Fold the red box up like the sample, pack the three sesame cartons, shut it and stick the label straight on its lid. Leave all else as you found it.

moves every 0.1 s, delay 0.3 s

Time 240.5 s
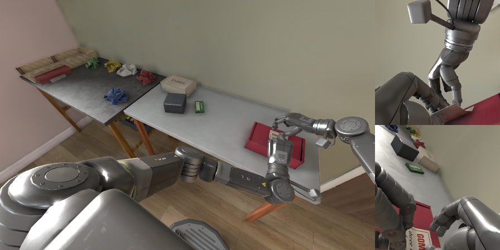C547 R601622351481594528447466578020t515530624i523565626m506564625r490540566l479539559e611584244 L594620333538551577489586450000t514459623i523450625m506447624r490457556l478458551e496606302 E531545

Rt499495501
Rt498494502
Rt498493502
Rt498492502 Lt501494498i499505498m500504498
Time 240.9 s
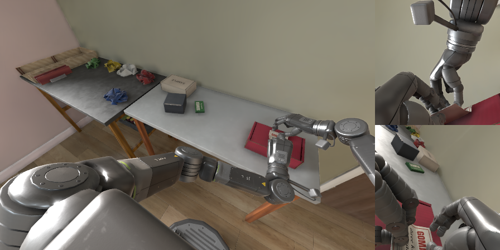C547 R602623351481594529447466578016t516534623i523565626m506564625r490540566l479539559e612584245 L594620334538551578489586450000t514459623i523450625m506447624r490457556l478458551e496606303 E531545

Rt498491502 Lt499500500i500501500m500501500
Rt497490502 Lt500501500i500499500m500499500
Rt497490502 Lt500502500i500498500m500498500
Rt497489502 Lt500502500i500497500m500497500
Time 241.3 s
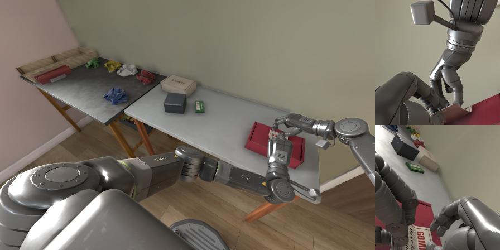C547 R602623351481594528447466578016t516533623i523565626m506564625r490540566l479539559e612584245 L594620334538551577489586450000t514459623i523450625m506447624r490457556l478458551e496606303 E531545

Rt497488502 Lt500503500i500497500m500497500
Lt501510500i500488500m500492500r500501504l500501501
Rt497487502 Lt502512500l501502505
Lt502512500i501491500r500502507l500501504
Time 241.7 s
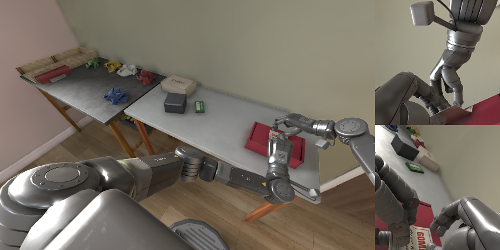C547 R602623351481594528447466578017t516533624i523565626m506564625r490540566l479539559e612584245 L594620334538551577489586450001t513462623i523447625m506444625r490457556l478458551e497606303 E531545

Rt497487502 Lt503509501m501497501l500501503
Rt497487502 Lr500500503l500500502
Rt497486503 Lr500500502
L500498499t503500501r500500502l500500502
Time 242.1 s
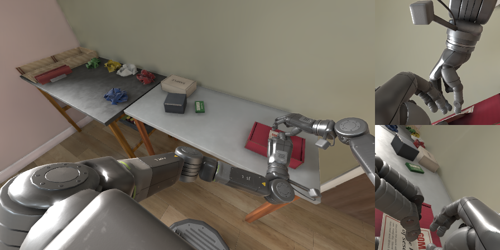C547 R602623351481594529447466578018t515531624i523565626m506564625r490540566l479539559e612584245 L594620334538551578489586450022t513474623i523436625m506437625r490459561l478460555e497606303 E531545

Lt504498500
Rt497486502 L499497499t504497500r500500502l500500502
L499497499t504497500
Rt497486501 L499497499t502497500l501500501
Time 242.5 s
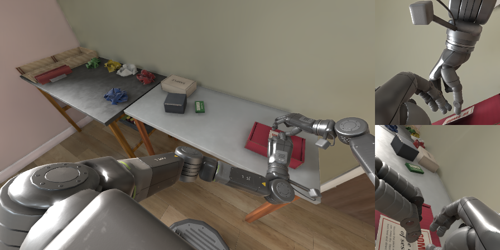C547 R602622351481594529447466578019t515531625i523565626m506564625r490540566l479539559e612584245 L594620334538550578489586450026t514477625i524436625m507436625r490459564l478460557e497606303 E531545

L499497499t501497500l501500501
L497497496
Rt497485501 L493498490t500498500
R500508498 L489499484t499498500
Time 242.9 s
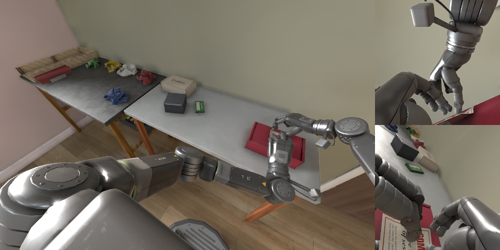C547 R601622351481594529447466578019t515530625i523565626m506564625r490540566l479539559e612584245 L594619333538551578489586450023t517474625i524436625m507436625r490459566l478460559e497606303 E531545

L486498480t498498500
L483494475t498499500e493506499
L480489469e493505499
L478485465e493506498
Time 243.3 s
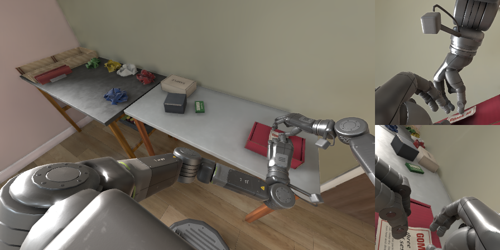C547 R601622351481594529447466578019t515530624i523565626m506564625r490540566l479539559e612584245 L591619328538551577489586450021t517471625i524436625m507436625r490459566l479460559e495608303 E531545

L478484464e494509494
Rt497485502 L483487473e495510492
L491493486e497506493
hold
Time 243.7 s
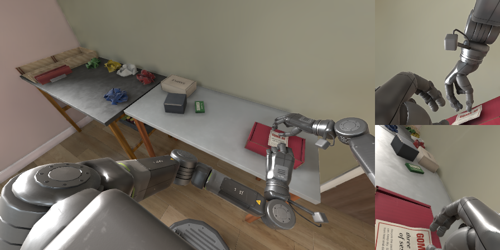C547 R601622351481594529447466578020t515530624i523565626m506564625r490540566l479539559e612584245 L583614315538551577489586449020t515471625i524436625m507436625r490459566l479460559e492610302 E531545

hold
hold
hold
Rt498485502
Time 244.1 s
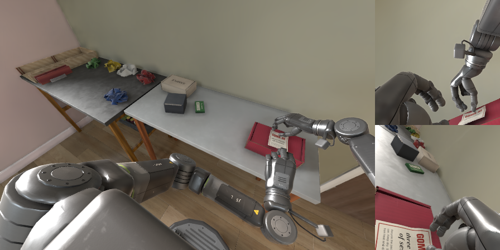C547 R601622351481594529447466578020t515529624i523565626m506564625r490540566l479539559e612584245 L580612310538551578489586450020t515471625i524436625m507436625r490459566l479460559e491613300 E531545

L500500501
Rt498486502 L501500501
hold
hold
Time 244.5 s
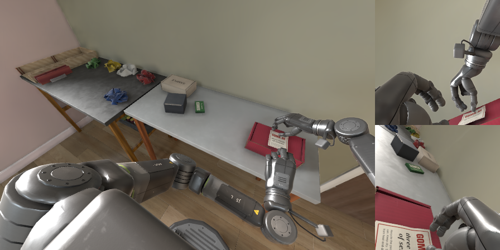C547 R601622351481594529447466578020t515529624i523565626m506564625r490540566l479539559e612584245 L580612310538551578489586450020t515471625i524436625m507436625r490459566l479460559e491613300 E531545

hold
R500500499t499486502
R499494498
R495494492t499489502
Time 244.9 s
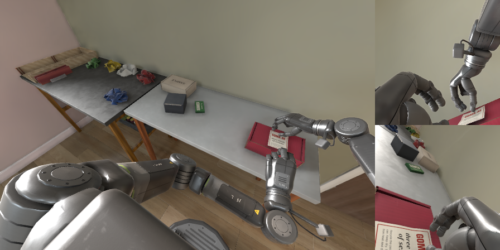C547 R601622351481594529447466578020t515529624i523565626m506564625r490540566l479539559e612584245 L581612310538551578489586450020t515471625i524436625m507436625r490459566l479460559e491613300 E531545

R492498486t500496501
R493504488t501501500 L498499499
R496510494t501504500
R498510499t502505499
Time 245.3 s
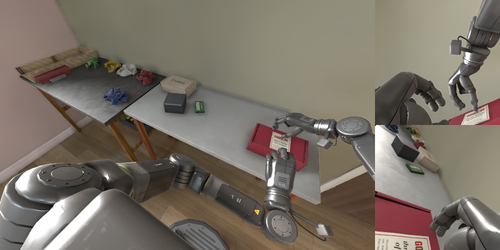C547 R600621349481594528447466578032t513517626i523565626m506564625r490540566l479539559e612584243 L580612310538551577489586449020t515471625i524436625m507436625r490459566l479460559e490613299 E531545

R498508500t502504499
R498501501t502502499
R497495500500499501500
R494493494t502499500
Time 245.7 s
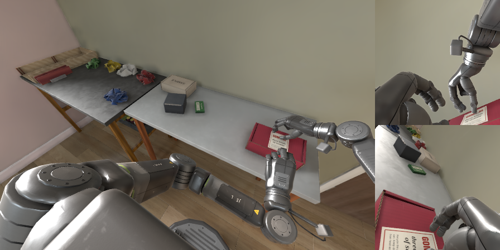C547 R600622347482594529447466578023t514526625i523565626m506564625r490540566l479539559e614586241 L580612310538550578489586450020t515471625i524436625m507436625r490459566l479460559e490613300 E531545

R491496488t500501500
R493504489t500502500
R497509494
R499507499
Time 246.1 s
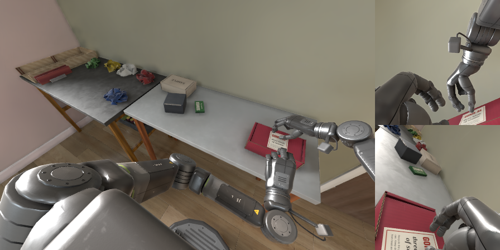C547 R598621345480594528447466578022t516527624i523565626m506564625r490540566l479539559e614585239 L580612310538551577489586449020t515471625i524436625m507436625r490459566l479460559e490613299 E531545

hold
R498497501
R497492500t499496501e504494499
R494492494
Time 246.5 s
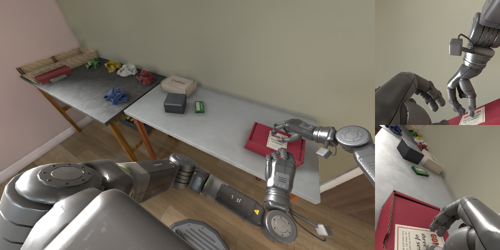C547 R597623344480594529447465577017t516532624i523565626m506564625r490540566l479539559e615587236 L580612310538551577489586450020t515471625i524436625m507436625r490459566l479460559e490613300 E531545

R492496487t500499500
R493504488
R497509495
R498508499
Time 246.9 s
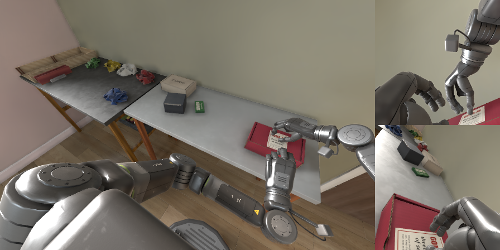C547 R596621342480594528447466578020t515529625i523565626m506564625r490540566l479539559e616586235 L580612310538551577489586449020t515471625i524436625m507436625r490459566l479460559e490613299 E531545

hold
R498497500
R497492500t500497501
R494492494t500497501
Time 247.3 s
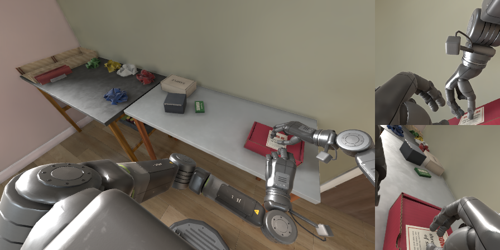C547 R595623340480594529447465577018t515532624i523565626m506564625r490540566l479539559e617587232 L580612310538551577489586450020t515471625i524436625m507436625r490459566l479460559e490613300 E531545

R491496487t500499500
R493505488
R497509494
R499508499
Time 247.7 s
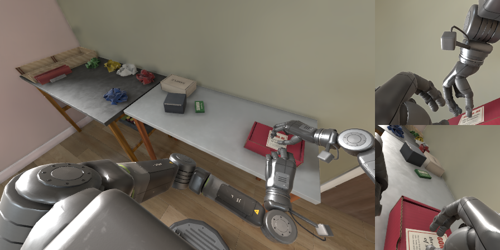C547 R594621338480594528447466578020t515529625i523565626m506564625r490540566l479539559e618586231 L580612310538551577489586449020t515471625i524436625m507436625r490459566l479460559e490613299 E531545

R499503500
R498497501
R499490501
R507477500t500497501
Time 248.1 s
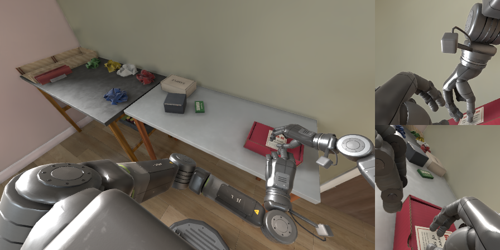C547 R593623336480594529447465577018t515532623i523565626m506564625r490540566l479539559e618588229 L580612310538551577489586450020t515471625i524436625m507436625r490459566l479460559e490613300 E531545

R518467499t500499500e508482499
R526466495
R530470493t500501500
R532475489
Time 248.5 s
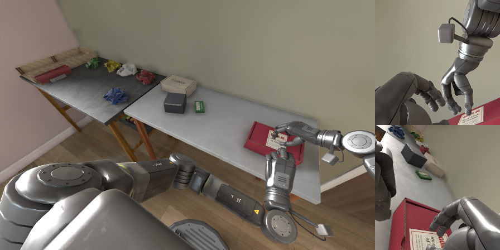C547 R595617336480594528447466577021t515529624i523565626m506564625r490540566l479539559e619586228 L580612310538551577489586449020t515471625i524436625m507436625r490459566l479460559e490613299 E531545

R535479487
R536484485
R534489484
R522493489
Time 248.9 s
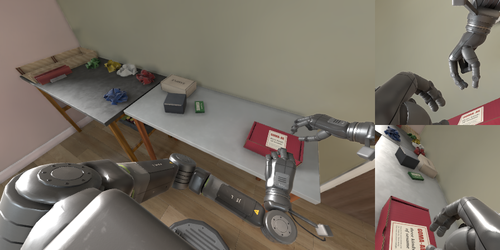C547 R608606333480594528447465577020t515529624i523565626m506564625r490540566l479539559e622580227 L580612310538551577489586450020t515471625i524436625m507436625r490459566l479460559e490613299 E531545

hold
hold
hold
hold
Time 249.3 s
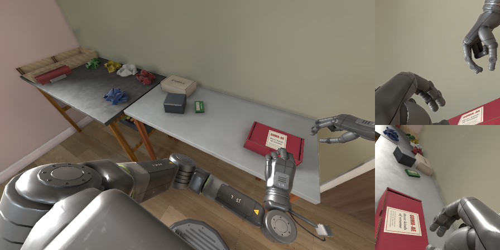C547 R620603328480594528447465577020t515530624i523565626m506564625r490540566l479539559e624577224 L580612310538551577489586450020t515471625i524436625m507436625r490459566l479460559e490613300 E531545

hold
R498499500
hold
hold
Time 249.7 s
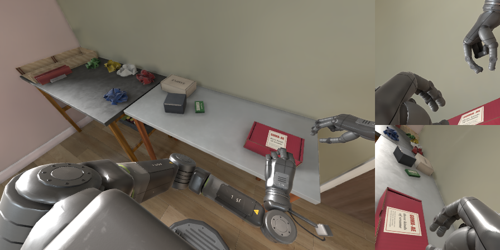C547 R620603328480594528447466577020t515530624i523565626m506564625r490540566l479539559e624577224 L580612310538551577489586450020t515471625i524436625m507436625r490459566l479460559e490613300 E531545

hold
hold
hold
hold
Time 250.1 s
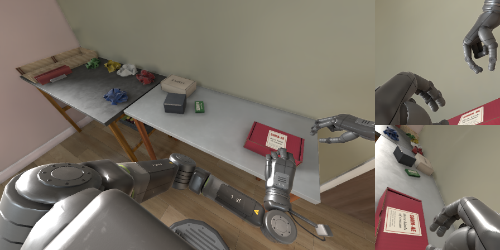C547 R619603328480594528447466577020t515530624i523565626m506564625r490540566l479539559e624577225 L580612310538551577489586450020t515471625i524436625m507436625r490459566l479460559e490613300 E531545

hold
hold
hold
hold
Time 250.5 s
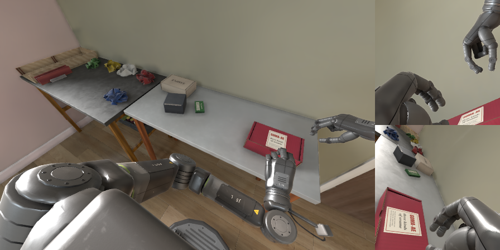C547 R619603328480594528447466577020t515530624i523565626m506564625r490540566l479539559e624577224 L580612310538551577489586450020t515471625i524436625m507436625r490459566l479460559e490613300 E531545

done
